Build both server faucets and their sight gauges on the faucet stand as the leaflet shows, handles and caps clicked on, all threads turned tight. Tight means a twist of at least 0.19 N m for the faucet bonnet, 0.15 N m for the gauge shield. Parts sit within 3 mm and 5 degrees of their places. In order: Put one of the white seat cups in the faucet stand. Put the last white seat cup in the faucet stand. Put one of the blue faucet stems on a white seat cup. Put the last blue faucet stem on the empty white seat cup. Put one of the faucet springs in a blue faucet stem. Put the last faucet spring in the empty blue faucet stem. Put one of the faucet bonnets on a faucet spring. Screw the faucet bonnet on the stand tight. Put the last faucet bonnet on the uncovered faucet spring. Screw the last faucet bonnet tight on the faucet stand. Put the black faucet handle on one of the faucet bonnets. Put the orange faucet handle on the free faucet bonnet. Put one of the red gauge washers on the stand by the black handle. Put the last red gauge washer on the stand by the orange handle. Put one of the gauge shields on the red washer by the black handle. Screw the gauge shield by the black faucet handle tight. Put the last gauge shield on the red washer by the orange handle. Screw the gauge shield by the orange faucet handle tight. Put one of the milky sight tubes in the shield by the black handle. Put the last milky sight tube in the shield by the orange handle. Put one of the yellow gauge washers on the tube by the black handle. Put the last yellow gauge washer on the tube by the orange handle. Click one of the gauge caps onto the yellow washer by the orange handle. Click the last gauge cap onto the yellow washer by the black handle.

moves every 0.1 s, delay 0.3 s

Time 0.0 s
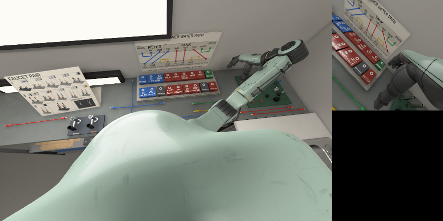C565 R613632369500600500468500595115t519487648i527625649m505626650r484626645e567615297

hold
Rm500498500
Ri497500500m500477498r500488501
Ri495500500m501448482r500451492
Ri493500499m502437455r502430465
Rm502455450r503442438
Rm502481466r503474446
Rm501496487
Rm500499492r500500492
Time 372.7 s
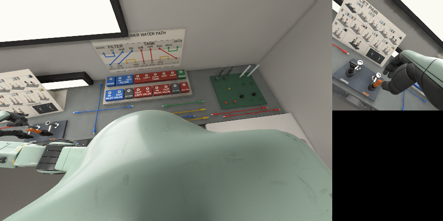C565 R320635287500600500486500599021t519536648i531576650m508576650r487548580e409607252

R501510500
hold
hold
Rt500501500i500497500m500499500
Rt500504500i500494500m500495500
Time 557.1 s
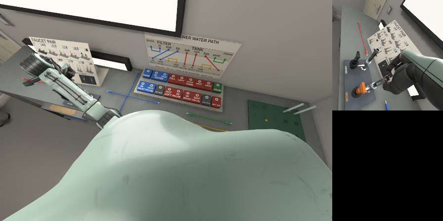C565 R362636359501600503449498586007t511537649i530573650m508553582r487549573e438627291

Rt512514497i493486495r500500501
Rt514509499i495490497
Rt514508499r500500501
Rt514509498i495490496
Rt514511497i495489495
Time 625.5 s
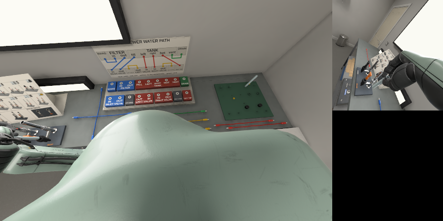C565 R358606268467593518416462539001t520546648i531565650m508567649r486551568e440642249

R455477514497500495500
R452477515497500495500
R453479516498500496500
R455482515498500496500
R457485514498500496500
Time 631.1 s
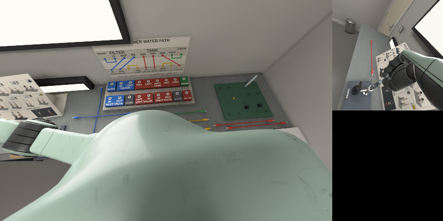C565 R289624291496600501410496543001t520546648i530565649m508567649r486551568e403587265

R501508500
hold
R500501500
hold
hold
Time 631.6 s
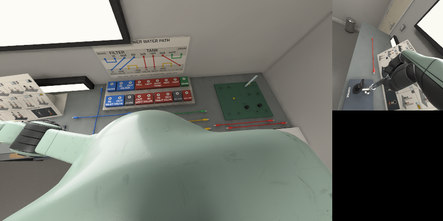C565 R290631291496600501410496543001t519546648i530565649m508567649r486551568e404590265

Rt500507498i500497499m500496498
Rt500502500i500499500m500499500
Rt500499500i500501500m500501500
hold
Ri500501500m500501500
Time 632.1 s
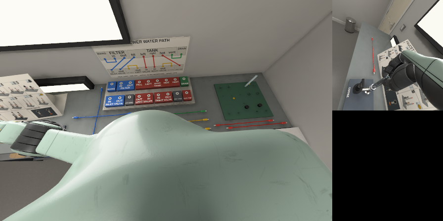C565 R289631291496600501410496543002t519545648i531565649m508567649r486551568e404590265

Rt500499500i500501500m500502500
Rt500497500i500503500m500504500
Ri499503500
Rm500504501
Ri500503500m500501501r500499503
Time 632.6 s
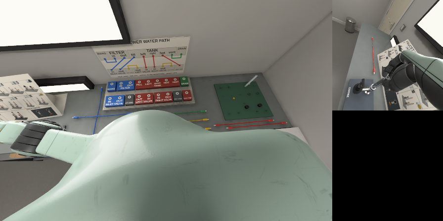C565 R289631291496600501410496543006t519543648i531567650m508569649r486551568e404590265

R500498500t500499500r500498507
R500493500i501502500r500497508
R501489500r500499507
R501486500r500499505
R500487500i500501500r500500503
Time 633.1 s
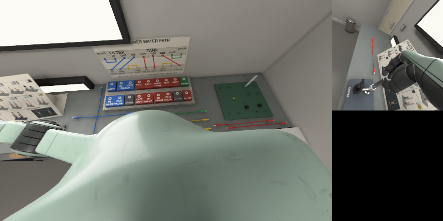C565 R289630291496600501410496543012t519541648i530571650m508572650r487549573e404590265

R500491500r500500502
hold
hold
hold
R510500506500501500500t500497500i500502500m500503500
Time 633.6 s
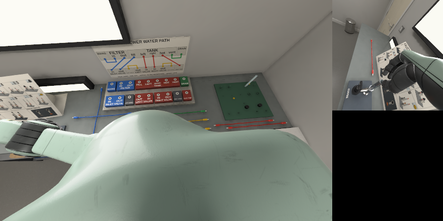C565 R289625291496600501410496543013t519540648i531573650m508572650r487548579e403588265

R521499511501503501500t500494500i500505500m500506500
R529499515501504501500t500495500
R533498517501505501500
R534499519501506501500
R538499520502506501500
R544498523502506500500
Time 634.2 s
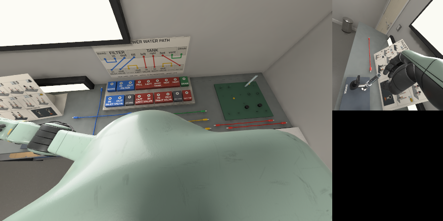C565 R297624295495600502411494546023t519535648i531577650m508577650r487548580e408599266

R548498525502507500500
R552498528502508501500
R558498531502509502500
R564498533502510502500
R570498535502511501500
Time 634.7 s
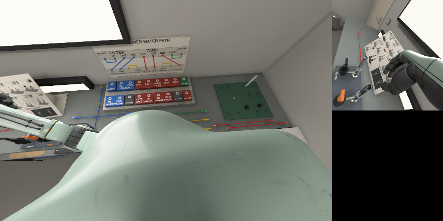C565 R319623306492599506418490556024t519535648i531578650m508578650r487548580e419618269

R574498537503512501500
R576498537503512502500
R577498536503512502500
R577497536503512501500
R577498535503512501500
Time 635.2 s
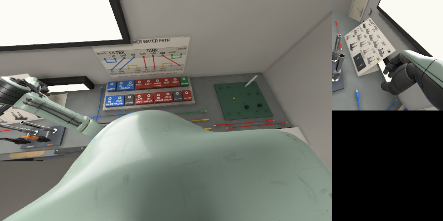C565 R355622324488598513431483570024t519535648i531578650m508578650r487548580e438635275

R578498534503512502500
R578499533502512501500
R578498532501514500500
R578498531501516499500
R578499530500516499500
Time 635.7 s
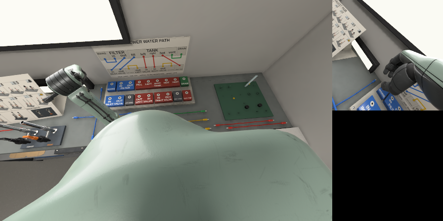C565 R397621343486597521449475582024t519535648i531578650m508578650r487548580e459646280

R579499528500516499500
R580499527500516499500
R580499526500516498500
R581499524500517498500
R581500522500517499500
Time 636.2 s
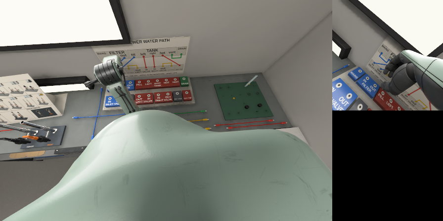C565 R440620359491596525473474593024t519535648i531578650m508578650r487548580e476650286

R582501520500517499500
R583501519500517499500
R583501517500517499500
R583502515500517499500
R583502513500517498500
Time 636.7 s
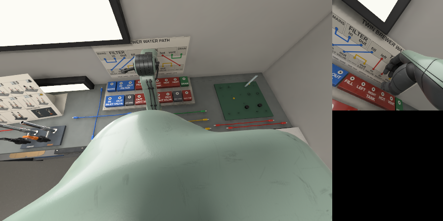C565 R485620371499597525502475597024t519535648i531578650m508578650r487548580e494650291

R583503511499516499500
R584504508498515500500
R585504507497514501500
R585505505497513502500
R585506503497513502500
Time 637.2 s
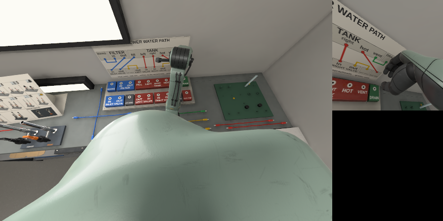C565 R530622378507597523531476592024t519535648i531578650m508578650r487548580e511648295

R585507500496513502500
R585507498496513502500
R585507497497513501500
R584508496497513501500
R581508495497513502500
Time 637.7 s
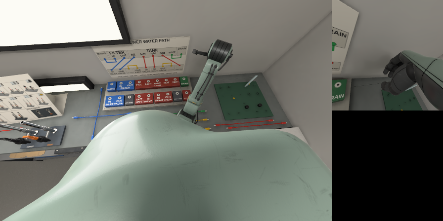C565 R576625379506599514553485583024t519535648i531578650m508578650r487548580e532640298

R577507495497512501500
R572507495497511501500
R565506495497510501500
R558505496498509500500
R551505496498508500500
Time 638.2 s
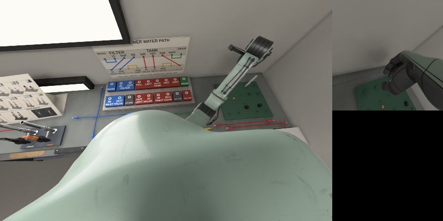C565 R620630377503600505572494570024t519535648i531578650m508578650r487548580e552627300

R542506497498507500500
R533508498499505499500
R519513499500503499500
R507514499
R502508500
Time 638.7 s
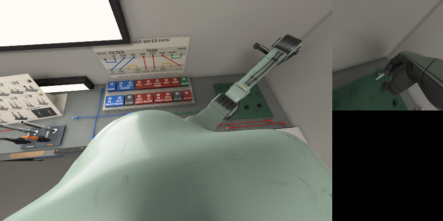C565 R649633374499600500582501558024t519535648i531578650m508578650r487548580e567610302

R500502500
hold
hold
R504502503
R507504506
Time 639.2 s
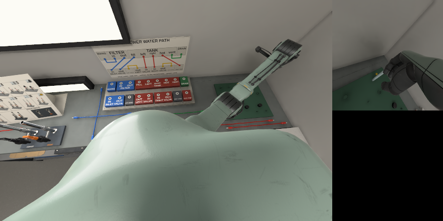C565 R655638374500600500583501556024t519535648i531578650m508578650r487548580e569608302

R508505508500499500500
R509505508
R509505508
R509505508501500499500
R509506508
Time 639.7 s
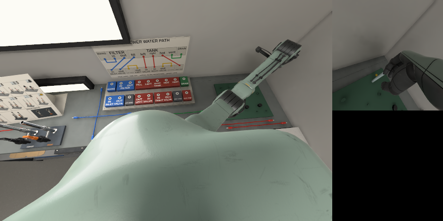C565 R657640376499600499583501556024t519535648i531578650m508578650r487548580e570604303

R508507507
R505509505
R502512502
R500512501
R500511500
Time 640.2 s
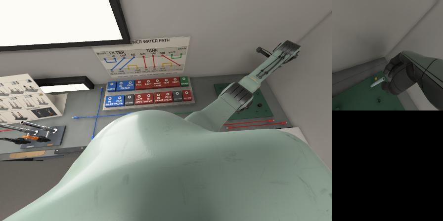C565 R662643380500600500583500556024t519535648i531578650m508578650r487548580e573595305

R500510500
R500507500
R500503500
hold
hold
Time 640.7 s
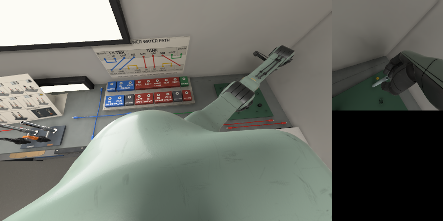C565 R663650381500600500583500556024t519535648i531578650m508578650r487548580e574595306

Rt500503500i500498500m500497500
Rt500505500i500496500m500496500
Rm500496500
Rt500504500i500496500m500496500
Rt500503500i500496500m500496500
Rt500503500i500496500m500496500
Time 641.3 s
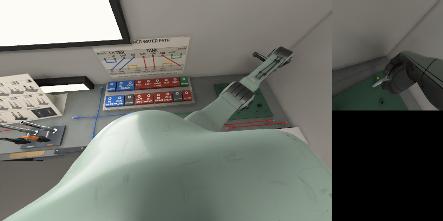C565 R663651381500600500583500556020t519537648i531576650m508576650r487548580e573595306

Rt500503500i500496500m500495500
Rt500503500i500496500m500496500
Rt500504500i500496500m500495500
Rt500499500i500495500m501498500
Ri500497500m500501500
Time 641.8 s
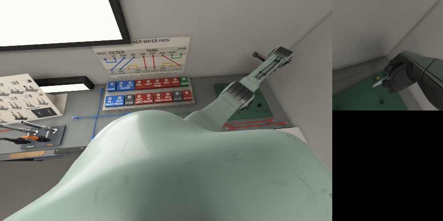C565 R663651381500600500583500556008t519542648i531570650m508569650r487548580e573595306

Rt500505499i499499500m500498499r500500499
Rt501511497i499499499m500496498r500500497
Rr500500496
Ri499496498m500495498
Rt500507498r500500497
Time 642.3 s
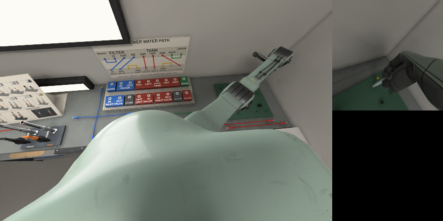C565 R663651381500600500583500556005t519542649i531566650m508567650r487548580e573595306

Rr500500497
Rt500508498r500500497
Rr500501497
Rr500501497
R500498499t500509497r500501497
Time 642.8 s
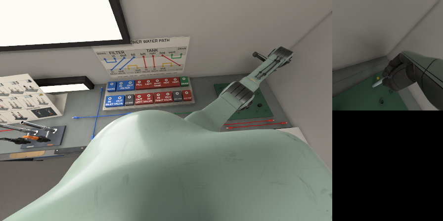C565 R663651381500600500583500556002t520545648i530567650m508566650r487549574e573595306

R500497498i499495498r500501497
R500495499
R500493500r500501498
R499492500r500501499
R499491500t499509497r500501499
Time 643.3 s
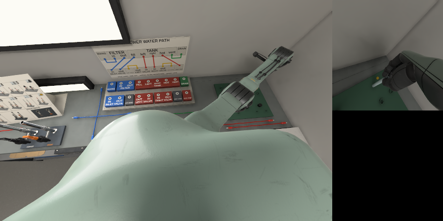C565 R663650380500600500583500556002t520545648i530567650m508566650r486550569e573596305

R500489500t499510497
R500487500
R500488500t500510497m499495498
R500491500
R500495500
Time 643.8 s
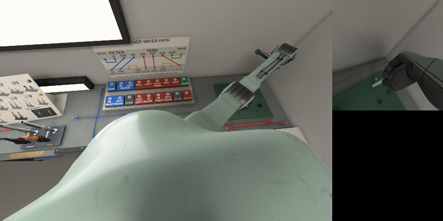C565 R663645381500600500583500556002t520545648i531566650m508566650r486551567e574595305

hold
hold
R489497500500498500500
R478493500501496499500
R470493500501495499500
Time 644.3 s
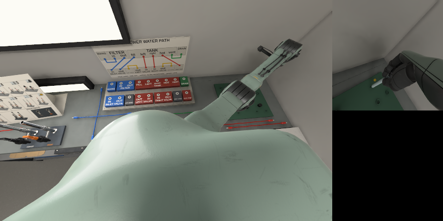C565 R663642381500600500583500556001t520546648i531566650m508566650r486552567e574594306

R464493500501494499500
R461494500502494499500
R457495500502493499500
R452495500502492499500
R448494501502492499500
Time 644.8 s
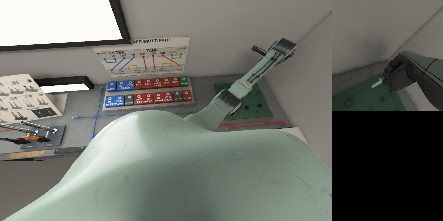C565 R651639381502600502578497562001t520546648i531566650m508566650r486552567e567609304

R442493500502491499500
R436492500502489499500
R430491500502489499500
R425490501503488499500t499510497
R421490500503487498500
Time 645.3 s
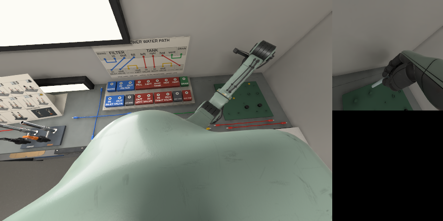C565 R624635381505600507568491572001t520546648i531566650m508566650r486552567e553627300

R420491499503487498500
R421492498503487499500
R421492497503487499500
R421493495503487499500
R420494494503486498500
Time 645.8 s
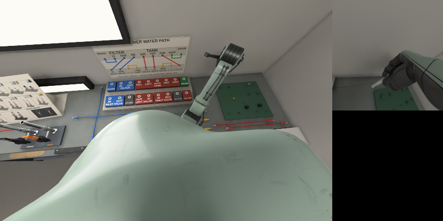C565 R583630382508598515550483585001t520546648i531566650m508566650r486552567e534641296

R420494493502486499500
R421495492501485500500
R422495491501484500500
R422496489500483501500
R421497488500482501500
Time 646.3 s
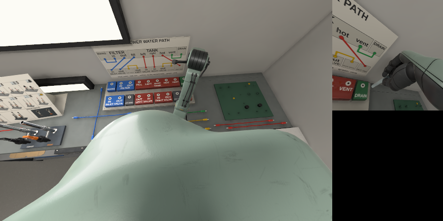C565 R540626380508597523527476593001t520546648i531566650m508566650r486552567e516649292

R421497487500482501500
R422498486500482501500
R423499485499482501500
R423499483499482501500
R423499482500482501500
